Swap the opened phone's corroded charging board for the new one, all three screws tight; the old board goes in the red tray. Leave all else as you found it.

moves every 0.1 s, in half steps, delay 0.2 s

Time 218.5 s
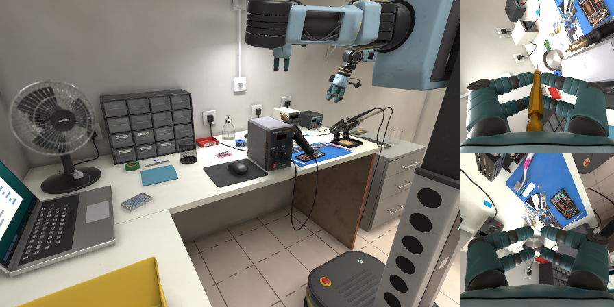C523 R617560536475597504487501401008t519488609i519512609m481512609r481488609e707502532 L549510505512572568487569429005t519510609i519489609m481494608r481507608e519483395

R436626448504426476500
R436626448508426475500
R438628448509428477500
R449632455509440481500
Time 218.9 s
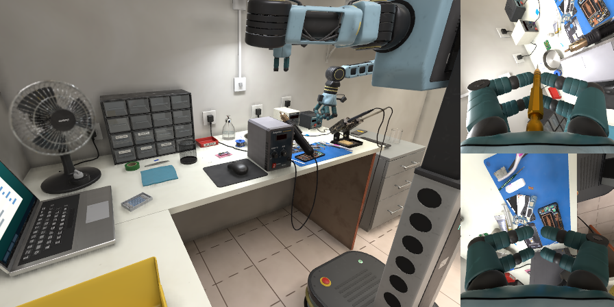C523 R608578529488599498522500403008t519488609i519512609m481512609r481488609e693508532 L549510505512572568487569429005t519510609i519489609m481494608r481507608e519483395

R462628466507456486500
R479596479505474492500 L504498500
R491554489504486498500
hold
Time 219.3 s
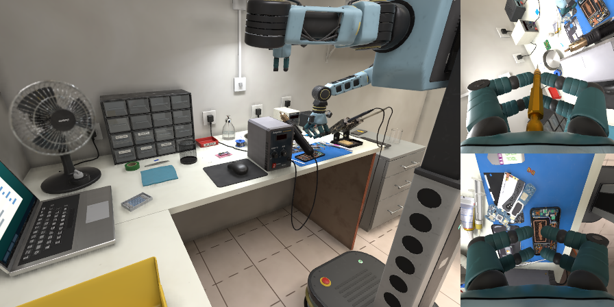C523 R600598523500600499551499414008t519488609i519512609m481512609r481488609e674516526 L549510504512572568488569429005t519510609i519489609m481494608r481507608e519483395

hold
hold
R502500500
R502510500e492496499
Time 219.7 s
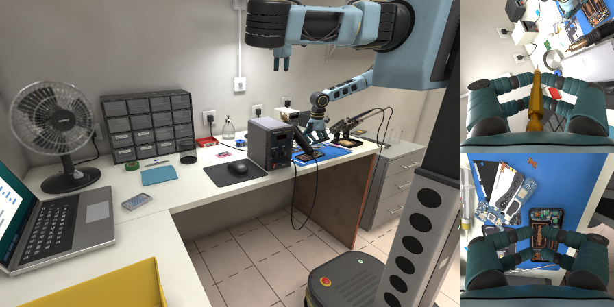C523 R599603522500600500555500416008t519488609i519512609m481512609r481488609e671519523 L549510505512572568487569429005t519510609i519489609m481494608r481507608e519483396

R504526500502502498500e485504491
R504542500502502496500
R504552500504504496500
R504550498
R504542498504502498500
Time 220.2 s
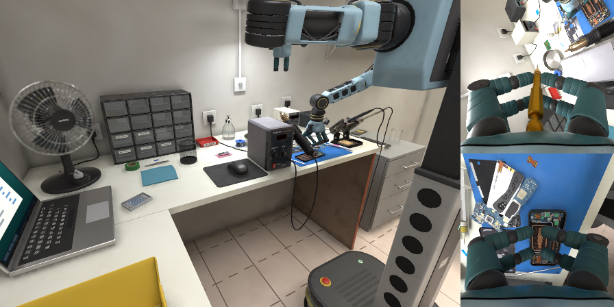C523 R600607522501600500554500416008t519488609i519512609m481512609r481488609e668520521 L549510505512572568488569429005t519510609i519489609m481494608r481507608e519483395

R504532498
R504524500
R504516500
R502510500
